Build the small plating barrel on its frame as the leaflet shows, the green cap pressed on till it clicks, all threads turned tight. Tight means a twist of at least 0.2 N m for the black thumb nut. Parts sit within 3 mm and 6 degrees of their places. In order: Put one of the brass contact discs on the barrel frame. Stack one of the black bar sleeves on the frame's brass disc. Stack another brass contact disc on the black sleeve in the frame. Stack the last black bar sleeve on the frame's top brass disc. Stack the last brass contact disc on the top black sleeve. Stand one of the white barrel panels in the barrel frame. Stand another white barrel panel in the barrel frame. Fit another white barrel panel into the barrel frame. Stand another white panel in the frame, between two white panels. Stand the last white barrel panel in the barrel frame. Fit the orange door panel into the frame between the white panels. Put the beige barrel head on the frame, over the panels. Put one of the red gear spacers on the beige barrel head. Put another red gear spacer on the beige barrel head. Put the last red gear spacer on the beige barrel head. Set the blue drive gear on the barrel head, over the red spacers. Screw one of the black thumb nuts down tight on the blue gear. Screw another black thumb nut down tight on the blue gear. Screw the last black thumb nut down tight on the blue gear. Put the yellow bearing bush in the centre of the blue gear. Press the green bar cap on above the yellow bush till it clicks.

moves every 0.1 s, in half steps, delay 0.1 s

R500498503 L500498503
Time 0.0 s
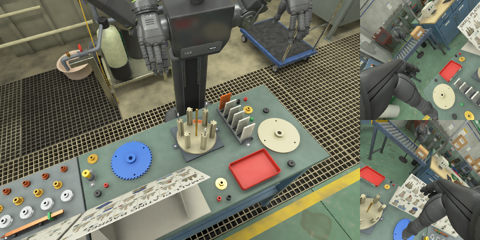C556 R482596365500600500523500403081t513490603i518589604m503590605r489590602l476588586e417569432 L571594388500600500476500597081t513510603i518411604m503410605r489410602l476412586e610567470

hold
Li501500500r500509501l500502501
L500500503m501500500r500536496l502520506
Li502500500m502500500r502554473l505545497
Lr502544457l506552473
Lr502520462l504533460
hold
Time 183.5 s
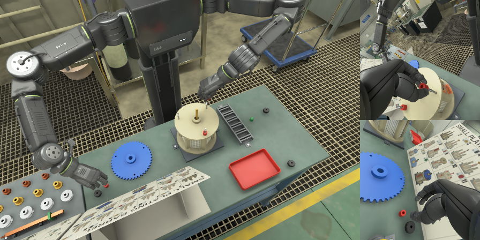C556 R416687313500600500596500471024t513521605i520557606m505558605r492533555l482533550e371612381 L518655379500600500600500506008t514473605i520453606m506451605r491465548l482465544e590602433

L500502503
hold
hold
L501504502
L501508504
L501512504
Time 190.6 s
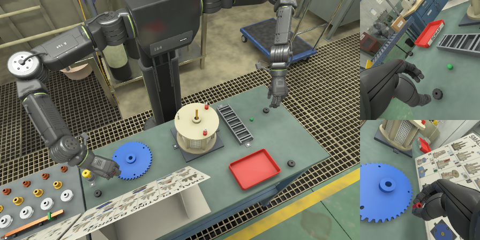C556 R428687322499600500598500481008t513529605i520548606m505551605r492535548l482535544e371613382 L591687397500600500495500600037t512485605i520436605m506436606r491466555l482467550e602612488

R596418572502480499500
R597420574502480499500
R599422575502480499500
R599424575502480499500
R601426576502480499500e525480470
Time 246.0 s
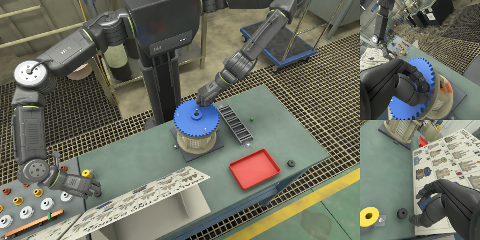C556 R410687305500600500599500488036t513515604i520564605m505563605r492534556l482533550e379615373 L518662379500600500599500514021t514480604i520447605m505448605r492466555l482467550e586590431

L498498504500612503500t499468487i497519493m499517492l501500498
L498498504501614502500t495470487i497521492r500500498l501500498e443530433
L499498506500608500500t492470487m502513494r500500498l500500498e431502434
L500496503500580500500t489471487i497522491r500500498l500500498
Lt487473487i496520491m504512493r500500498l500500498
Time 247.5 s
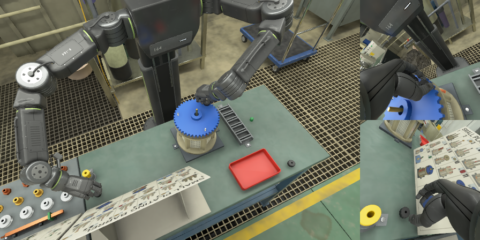C556 R410691305500600500599500488036t513515604i520564605m505563605r492534556l482533550e380617372 L518662379499600501569501428013t528472602i522445605m504447605r492466551l482466545e575598416

R500558503e523540487 L500464500500496500500t487511500i499493500m502492500r499499503l500500501e498478504
R500544503e516536495 L506454498500486500500t487511499i500491500m501492500r499499501l500500501
R501530504t500503500i500497500m500497500 L518454494500474500500t494506499i499494500l500500501
R502518506t500505500i500495500m500495500 L535462486500462500500t501500500l500500501
Rm500495500 L549472478500454500500t504497500l500500501
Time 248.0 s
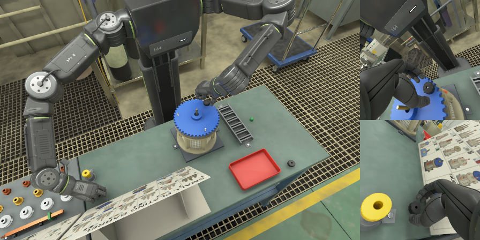C556 R409703305500600500599500488035t513515604i520563605m505563605r492534556l482533550e383623370 L518656378499600500573501432039t508488604i520436605m505437605r491466555l482467548e576594418

R501504504t500504500i500495500m500495500 L558484470500450500500
R501500502t500504500i500495500m500495500 L563494467500448500500t502499500l501500501e528498529
Rt500504500m500494500 L564502466500448500500e526502528
Rt500499500i500495500m500499500 L564506466500446500500e524504524
Rt500502500i500499500m500498499 L564510466499446498500e524508524
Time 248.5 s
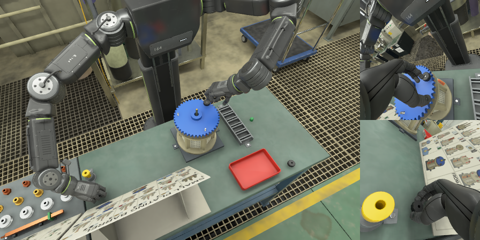C556 R410704305500600500599500489022t513521605i520556605m505556606r492534556l482533550e384625370 L529653372499600500591501459037t512485604i520436605m505436605r491466556l482467550e582593424

Rt500508498i499498499m500497498r500500498l500500499 L564514466499446498500e522506526
Rt501511497i499498499m500496498l501500498 L566516467499448498500e520508523
Rt500508498m500497499r500500497 L564518468498448501500e521518521
Rt500508499i500496499m500495499l501500498 L563520467498448501500e523526523
Rr500500498l500500498 L561522468497448500500e520526520
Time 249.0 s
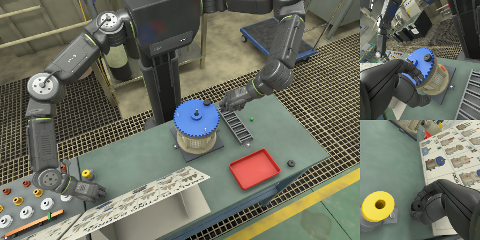C556 R410704305500600500599500488021t513522604i520555605m505555605r492534553l483533548e384625370 L542656364499600500600501497037t513486604i520436605m505436605r491466556l482467550e587596430

Rr500500498l500500498 L563522467499446498500
Rt501509498i499496499r500500498l500500498 L561522468499446498500
Rr500500498 L561522468500446500500
Rm500495498r500500498l500501498 L561524468500448500500e511524511
Rr500500498 L561526468500448500500
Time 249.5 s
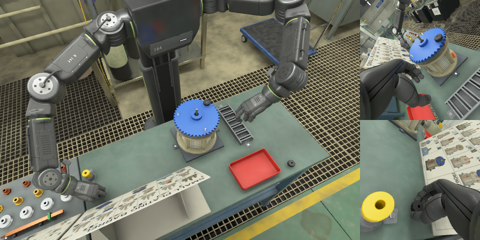C556 R410704305500600500599500488021t513522605i520555605m505555606r492534551l482533546e384625370 L553660358500600500595500530037t513486604i520436605m505436605r491466556l482467550e590598433

Ri499495499r500501498 L562526470499448498500
Rt501510498l500501499 L561526468499448498500
Rl500501499 L561526468499446498500
Rt501510497r500501499 L560528469499446498500
Rl500501499 L560528469499446498500
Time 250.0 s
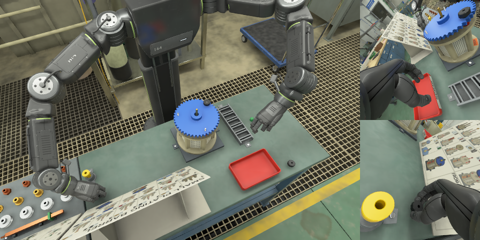C556 R410704305500600500599500488020t513522605i520555605m505555606r492535548l482535544e384625370 L565665351500600500579500561037t513486604i520436605m505436605r491466556l482467550e591602434

L560530469499448498500e494504492
Rr499501499 L560530469497448500500e493506488
Rt500511498 L560530469499448498500e492512486
L557530469499448498500
L557532469499446498500
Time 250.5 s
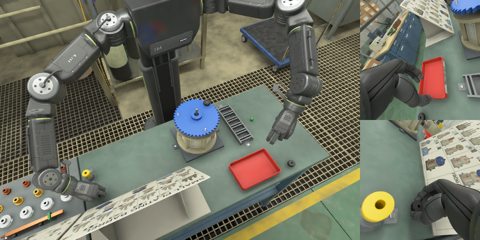C556 R410704305500600500599500488020t513522604i520555605m505555606r491536547l482536543e384625370 L577671344500600500552500585037t513486604i520436605m505436605r491466556l482467550e591603433

L557532469499446498500
L557534469499446498500
L557534469499448498500e477520467
L557534469499448498500e476528466
L555536470499448498500e476536466
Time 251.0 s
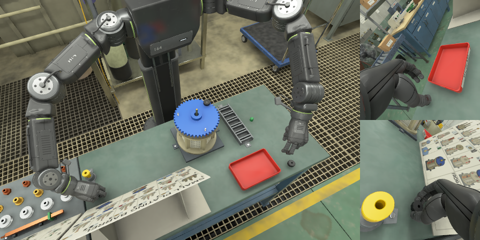C556 R410704305500600500599500488020t513522605i520555605m505555606r491536547l482536543e384624370 L588678337500600500518500598037t513486604i520436605m505436605r491466556l482467550e588606429

L552534472499450498500e473542468
L549534475499452498500e470542465
L540528479499460498500e473542468
L531522484499468498500
L518516491499480498500
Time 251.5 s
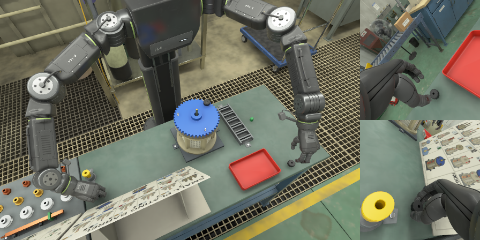C556 R410704305500600500599500488020t513522605i520555605m505555606r491536547l482536543e383625370 L598685331500600500485500599037t513486604i520436605m505436605r491466556l482467550e583613423

hold
hold
hold
hold
hold
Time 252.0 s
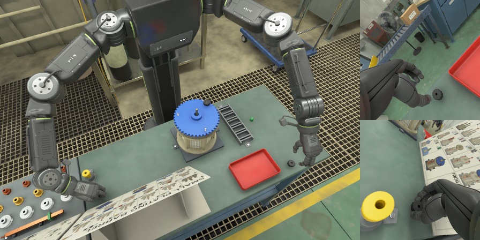C556 R410704305500600500599500488020t513522605i520555605m505555606r491536547l482536543e384624370 L601687330500600500477500597037t513486604i520436605m505436605r491466556l482467550e581615421

hold
Rt502511497m499494498 L499498506
L499496506
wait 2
L499498506
hold
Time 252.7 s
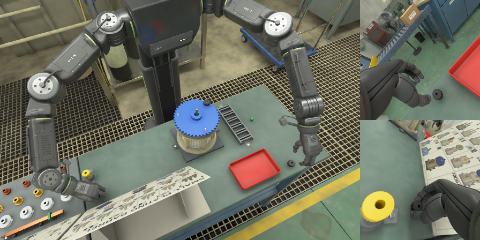C556 R410704305500600500599500488020t514522604i520555605m504554606r491536547l482536543e384624370 L601687330500600500477500597037t513486604i520436605m505436605r491466556l482467550e581615421

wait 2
R504482505
R509464505500496500500t500510497
R527448515500490500500
R548438523500484500500
R575432535500476500500
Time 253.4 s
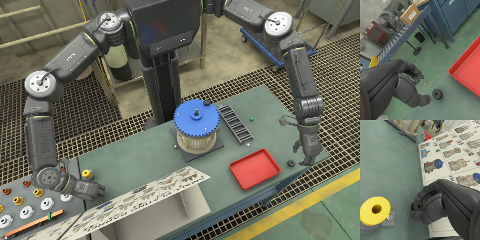C556 R411700306500600500600500490020t513522604i520555605m504554606r491536547l482536543e382622371 L601687330500600500477500597037t513486604i520436605m505436605r491466556l482467550e582615421

R596424542500472500500
R611422548500468500500
R618420551502466499500
R622420553502464499500
R623422554502464499500
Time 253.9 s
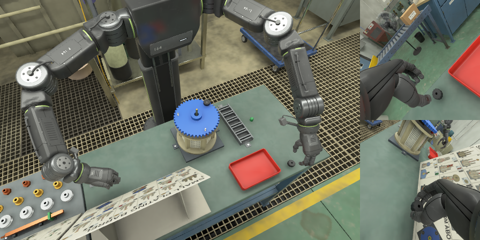C556 R428686313500600499600501508020t513522604i520555605m504554606r491536547l482536543e379617373 L601687330500600500477500597037t513486604i520436605m505436605r491466556l482467550e582615421

R626424555502464499500
R626426555502464499500e542482463
R627426556502464499500t499510497m501495498e549480459
R627428556500464500500e559478455
R627430556500464500500e567480453
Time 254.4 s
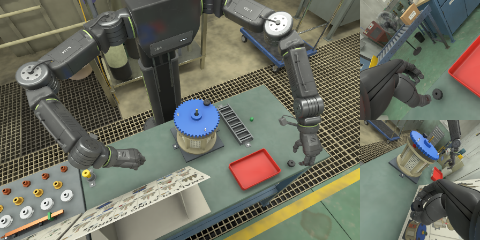C556 R453672323500600500595500532020t513522604i520555605m505554606r491536547l482536543e384613368 L601687330500600500477500597037t513486604i520436605m505436605r491466556l482467550e582615421

R628434555500464500500e576480451
R630436557502464499500e585482452
R630438557502464499500e593482454
R631440558500464500500e603482456
R631446558500464500500e611480460
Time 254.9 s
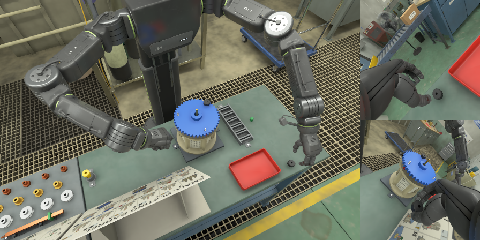C556 R478659333500600500584500554020t512522604i520555605m506555606r491536547l482536543e398609359 L601687330500600500477500597037t513486604i520436605m505436605r491466556l482467550e582614421

R632452560500466500500t502510498e622482464
R631460558500466500500e623482473
R620474554500470497500e623492479
R605492548500472497500e611496487
R578512536500478497500e588510493
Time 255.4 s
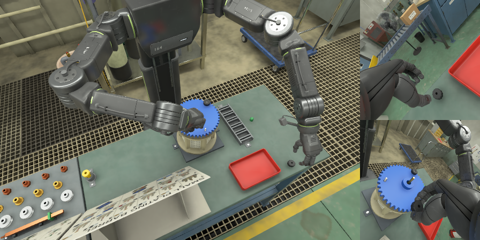C556 R506650345499600500568500574020t513522604i520555605m506555606r491536547l482536543e425605352 L601687330500600500477500597037t513486604i520436605m505436605r491466556l482467550e582614421

R552528525499482498500e568518496
R528526516e537516499
R512516509
R502506503
hold
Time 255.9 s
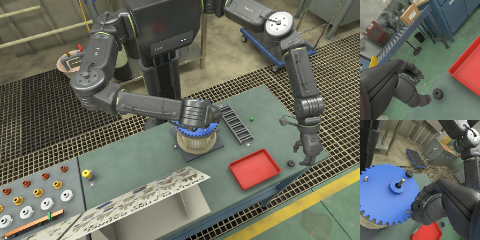C556 R515654349500600500560500580020t513522604i520555605m506555606r491536547l482536543e433607351 L601687330500600500477500597037t513486604i520436605m505436605r491466556l482467550e582614421

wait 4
R497498502
hold
hold
hold
R496504501
R496508501
R496516501
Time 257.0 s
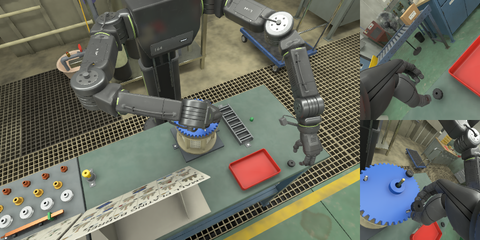C556 R515654349500600500560500580020t513522604i520555605m506555606r491536547l482536543e433608351 L601687330500600500477500597037t513486604i520436605m505436605r491466556l482467550e582614421

R496518501
R496520501
R496518501
R500516503
R502512503
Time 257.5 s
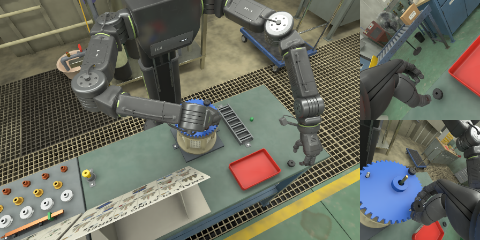C556 R514658348500600500560500580020t513522604i520555605m506555606r491536547l482536543e432609351 L601687330500600500477500597037t513486604i520436605m505436605r491466556l482467550e582614421

R502510503
R500508503
hold
R497502502
hold
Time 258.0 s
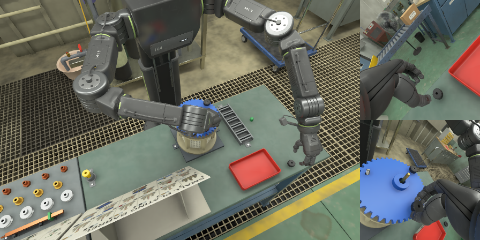C556 R515660349500600500560500580020t513522604i520555605m506555605r491536547l482536543e433610351 L601687330500600500477500597037t513486604i520436605m505436605r491466556l482467550e582614421

hold
R498504501
R500508503
R500508503
R500508503500506500500
R498504501500538500500e474492500
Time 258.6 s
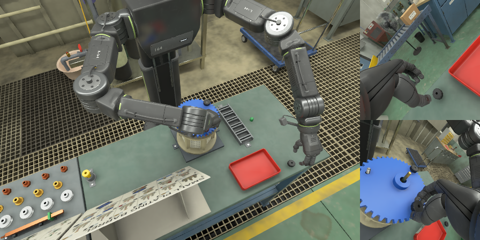C556 R515661349500600500560500580020t513522604i520555605m506555605r491536547l482536543e433611351 L601687330500600500477500597037t513486604i520436605m505436605r491466556l482467550e582614421

R498502501500576500500
R498502501498608501500
R497502500500622500500e433446509
R497502500499628498500t503510498i500495498m499495498
R496500501500628497500
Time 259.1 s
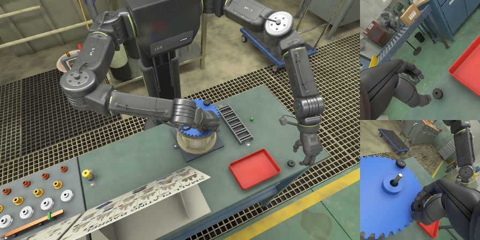C556 R515662348498600499590502543020t512522604i520555605m506554605r491536547l482536543e424606352 L601687330500600500477500597037t513486604i520436605m505436605r491466556l482467550e582614421

R497500502500628497500
R496500505502628496500
R498500504499628496500
R500498503496630495500
R500498503496630495500
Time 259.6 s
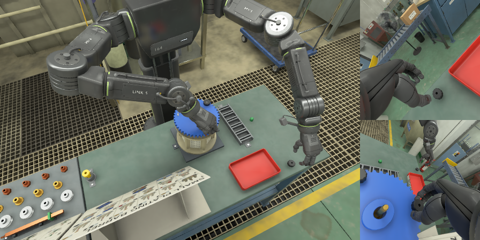C556 R514662348497600501591503460019t513523604i521556605m505555605r491536547l482536543e422594354 L601687330500600500477500597037t513486604i520436605m505436605r491466556l482467550e582615421

R500498503496624495500t501506499i499495499m500496499e584494498
R500498503496592498500t500502500i500498500m500499500e572482502
R500496503t500499500i500501500m500501500e552476505
R502498503i500502500m500501500e533474507
R508498504t501499500i500503500m500502500e528478506
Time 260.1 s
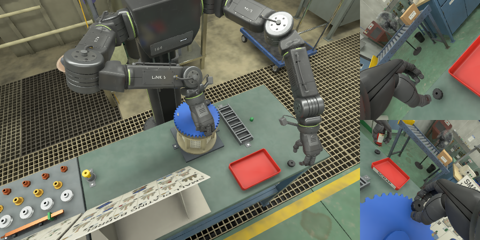C556 R514662348500600501542501409021t512522604i521556605m505556606r491536547l482536543e434592354 L601687330500600500477500597037t513486604i520436605m505436605r491466556l482467550e582615421

R523498513t501498500i500503500m500502500e539482508
R537496525t501496500i500504500m500506500r500499501l500499501e549490508
R526496540t501496500m500506499l500498504e547482512
R507496548t500497500i499503500r500499505l500499503e534472514
R494498528m500501500r500499504l501499504e513474510
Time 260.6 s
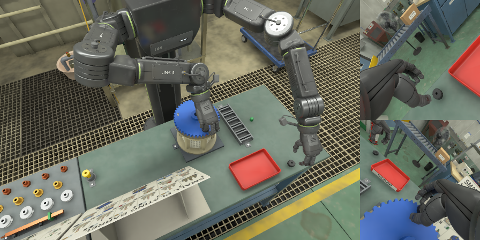C556 R519661352499600500539500408032t513517604i521561605m505562605r491535548l481534545e442587356 L601687330500600500477500597037t513486604i520436605m505436605r491466556l482467550e582614421

R484498499
R465500474r501498503
R443500466r500499503l500500501
R433500481m500499500r500500502l500500501
R438498498l500500501
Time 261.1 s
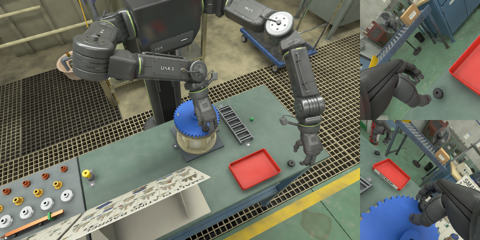C556 R514661351499600500540500408036t513516604i520563605m506567606r492533554l482533548e436585356 L602687330500600500477500597037t513486604i520436605m505436605r491466556l482467550e582614421

R464498492m500496499r500501501l500500501
R496500478i498492500e500500500
R547500489i498490500r500500501e547502502
R582500515i499493499m500501500e585502505
R570500545i500499500e579502507
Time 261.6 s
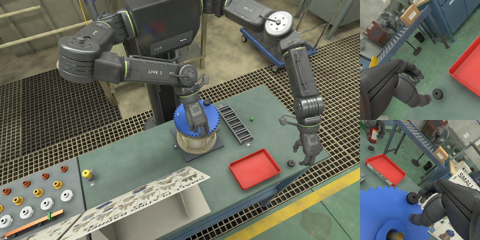C556 R510661348499600500539500408033t513516604i520562606m506562605r492534555l482533549e434585356 L601687330500600500477500597037t513486604i520436605m505436605r491466556l482467550e582614421

R533500556e548498506
R500498533i500502500
R484496499
R462498474i500501500
R443500466
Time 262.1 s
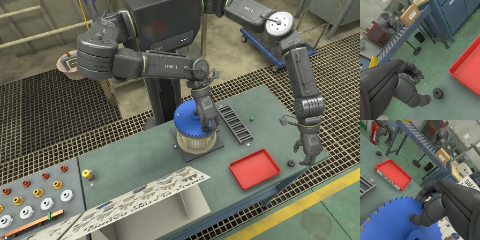C556 R518661355499600500539500408034t513516604i519562605m506563605r492534555l482533549e443584357 L601687330500600500477500597037t513486604i520436605m505436605r491466556l482467550e582614421

R435500482m499499500
R440500498m498495499
R464500492m499495499
R489500476i499492499m500498500
R502500470i499490499m500500501
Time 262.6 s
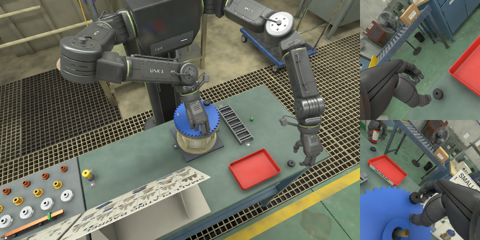C556 R509661350500600500540500408037t513516604i521570606m505562605r492534555l482533549e433585356 L601687330500600500477500597037t513486604i520436605m505436605r491466556l482467550e582614421

Ri499493499m500501500
Ri500499500m500501500
Ri500502501
hold
hold
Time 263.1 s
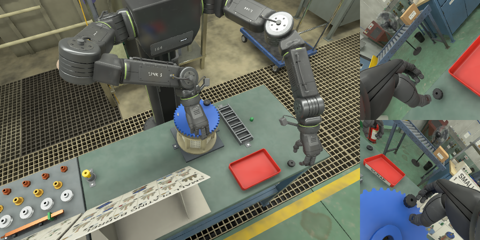C556 R510661346499600500540500408033t513516604i520562605m505563605r492534555l482533549e432586355 L601687330500600500477500597037t513486604i520436605m505436605r491466556l482467550e582615421

R541498521
R576498540500502497500
R570498557
R534498560
R501498534
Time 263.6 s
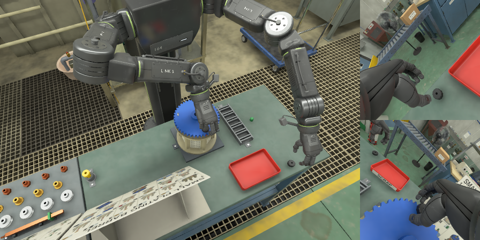C556 R519661353500600500539500408034t513516604i520563606m505563605r492534555l482533549e442587356 L601687330500600500477500597037t513486604i520436605m505436605r491466556l482467550e582614421

R483498501
R462500474
R443500466e441498495
R434500480
R439500499m498495499
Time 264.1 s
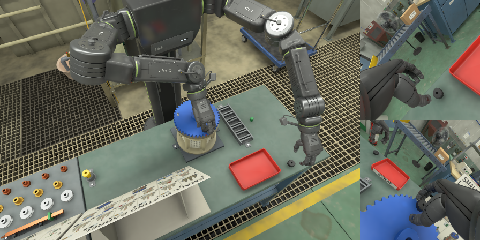C556 R514661351501600500539500408036t513516604i520563606m506567606r492534555l482533549e438587355 L601687330500600500477500597037t513486604i520436605m505436605r491466556l482467550e582614421

R464500492m499495499
R494500479i499492499m500498500
R545500490i499490498
R582498515i499492498m500501500e585504505
R569498543i500497499m500501500e582498508
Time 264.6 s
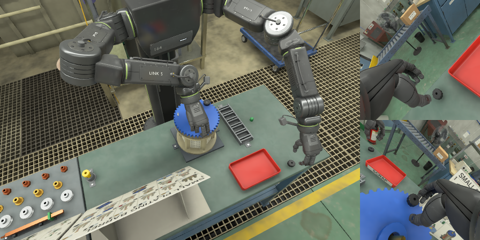C556 R514661349501600500539500408033t513516604i520561605m505562605r492534555l482533549e436587355 L601687330500600500477500597037t513486604i520436605m505436605r491466556l482467550e582614421

R533500556i500499500
R500498533i500502501
R484498499
R465498474i500502501
R443500466
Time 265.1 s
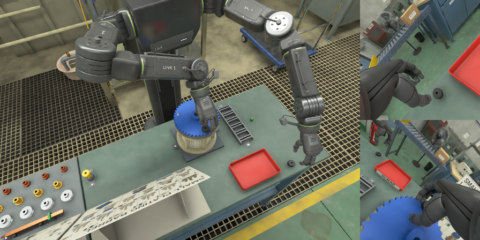C556 R518661354501600500539500408034t513516604i519562605m506563605r492534555l482533549e442586356 L601687330500600500477501597037t513486604i520436605m505436605r491466556l482467550e582614421

R434500480
R438500498m499495499
R464500492m499495499e473496501
R494500479i499492499
R545500490i499489499m500500501
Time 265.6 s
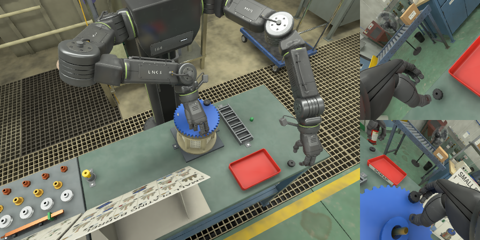C556 R509661350501600500539500408037t513516604i520569606m505562605r492534555l482533549e432587355 L601687330500600500477500597037t513486604i520436605m505436605r491466556l482467550e582614421

R582500515i499492499m500501500
R569500543
R532500554i500499500e548496506
R500498533i501502500
R484496499i501503500
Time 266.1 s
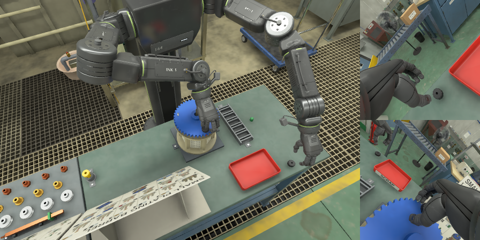C556 R519662354500600500539500408032t513516604i519560605m505563605r492534555l482533549e442587356 L601687330500600500477500597037t513486604i520436605m505436605r491466556l482467550e582614421

R463498475
R444500467
R434500480
R438500498m499495499
R463500491m499494499
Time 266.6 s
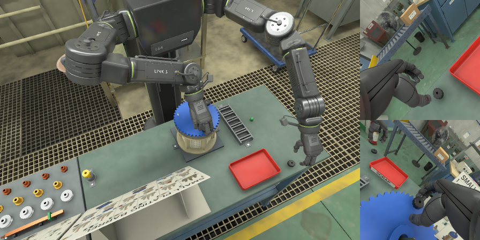C556 R511661351501600500539500408038t513516604i522570605m505564605r492534555l482533549e433586355 L601687330500600500477500597037t513486604i520436605m505436605r491466556l482467550e582614421

R494500479i498492500m500498500e497502500
R545500490i498489500e547500502
R582500515i498491499m500501500e589498507
R570500542e582500508
R534498554i500498500
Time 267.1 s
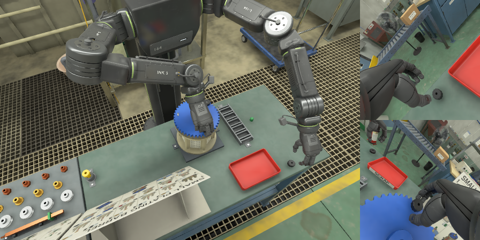C556 R516661350500600501539500408032t513516604i519560605m505562605r492534555l482533549e437586355 L601687330500600500477500597037t513486604i520436605m505436605r491466556l482467550e582614421

R500498533i501503500
R483498501
R463498475i500503500
R443500466
R434500480m499499500
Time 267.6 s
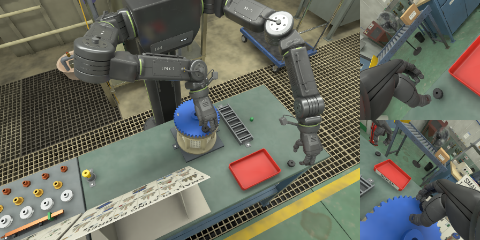C556 R516661352501600500539500408036t513516604i520562605m506567606r492534555l482533549e438586355 L601687330500600500477500597037t513486604i520436605m505436605r491466556l482467550e582615421

R438500498
R461500492i500497500m499495499e473496501
R487500477i499492500m500498500
R504500472i499489500
Ri499492499
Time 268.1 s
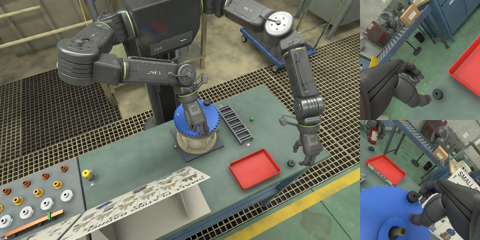C556 R509661349501600500539500408035t513516604i520565606m505562605r492534555l482533549e431586355 L601687330500600500477500597037t513486604i520436605m505436605r491466556l482467550e582614421

Ri500498500m500501500
Ri500502500
R497498500
hold
R505498504
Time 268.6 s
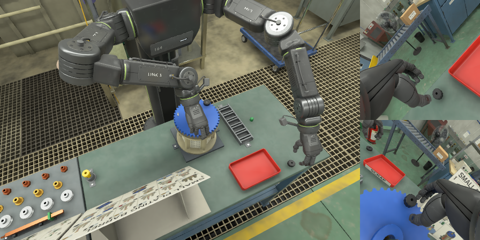C556 R510662347501600500539500408034t513516604i520562605m505563605r492534555l482533549e432586355 L601687330500600500477500597037t513486604i520436605m505436605r491466556l482467550e582614421

R542498518500498503500
R574498537
R564498554
R531500557e548496506
R500500533
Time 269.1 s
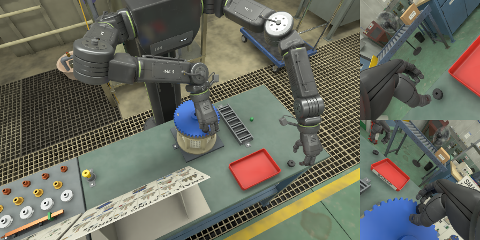C556 R519661353499600500539501408034t513516604i520562605m505563605r492534555l482533549e442587356 L601687330500600500477500597037t513486604i520436605m505436605r491466556l482467550e582614421

R484498499
R463498475
R444500467
R434500480
R439500499m499495499
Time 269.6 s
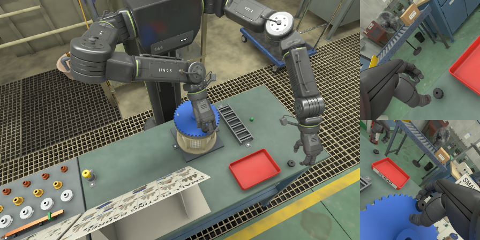C556 R514661351499600500540500408036t513516604i520563605m506567606r492534555l482533549e438586356 L601687330500600500477500597037t513486604i520436605m505436605r491466556l482467550e582614421

R464500492m499495499
R496500478i499492499m500498500e497500500
R545500490i499490499m500500501e547500502
R582498515i499492499m500501500e586500507
R569498543i500498500
